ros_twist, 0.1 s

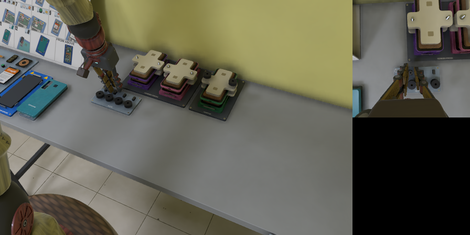R 572 289 35, 24 3 -97, 14 -99 0, 17. Base. Camera 23 -338 744, 56 39 -73, 56 -83 -2

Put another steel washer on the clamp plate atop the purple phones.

twist: {linear: {x: -0.027, y: -0.002, z: -0.006}, angular: {x: -0.09, y: 0.58, z: 0.00}}
gripper: {position: 0.017}
cmd_vel: {linear: {x: 0.000, y: 0.000}, angular: {z: 0.00}}
